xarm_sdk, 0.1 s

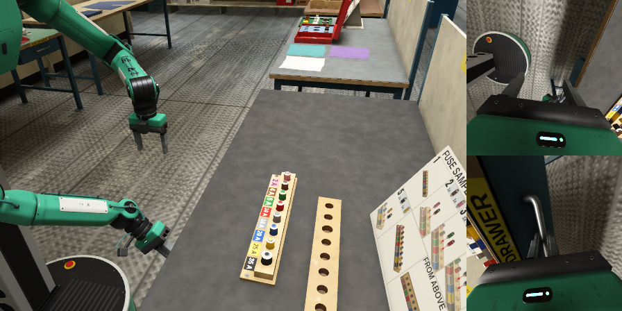R 574 -4 716, 72 -3 -69, -69 2 -72, 12. L 429 229 951, 1 0 -100, 100 -4 1, 81. Base. Camera 939 -680 1555, -21 82 -54, 97 23 -3
right.set_servo_cartesian([573.7, -3.5, 715.9, -133.7, -0.1, -92.0])
right.set_gripper_position(91)
left.set_servo_cartesian([429.2, 228.7, 951.3, 179.7, 0.3, 87.5])
left.set_gripper_position(625)
base.move(0.0, 0.0, 0.0)

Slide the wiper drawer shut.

right.set_servo_cartesian([575.0, -4.1, 715.9, -133.6, -0.1, -92.0])
right.set_gripper_position(3)
left.set_servo_cartesian([427.0, 228.7, 952.0, 179.6, 0.2, 87.5])
